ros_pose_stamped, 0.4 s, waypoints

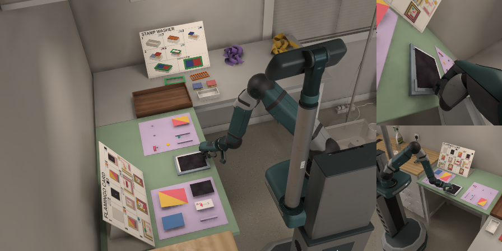R 449 373 23, 24 8 -97, 61 76 21, 0, tips 21 44 80, 18 44 123, 6 44 75. Base. Camera -779 618 1360, 74 -11 -67, -22 -97 -9
pose: {position: {x: 0.4493, y: 0.3733, z: 0.0228}, orientation: {x: 0.338, y: 0.933, z: 0.079, w: 0.099}}
gripper: {position: 0.0000}
thumb: {thumb_x: 0.0210, thumb_y: 0.0436, thumb_z: 0.0805}
index: {index_x: 0.0178, index_y: 0.0440, index_z: 0.1232}
middle: {middle_x: 0.0062, middle_y: 0.0437, middle_z: 0.0745}
base: {forward: 0.0000, left: 0.0000, turn_left: 0.000}

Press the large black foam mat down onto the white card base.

pose: {position: {x: 0.4489, y: 0.3775, z: 0.0218}, orientation: {x: 0.334, y: 0.934, z: 0.079, w: 0.099}}
gripper: {position: 0.0001}
thumb: {thumb_x: 0.0210, thumb_y: 0.0438, thumb_z: 0.0805}
index: {index_x: 0.0173, index_y: 0.0498, index_z: 0.1255}
middle: {middle_x: 0.0061, middle_y: 0.0435, middle_z: 0.0742}
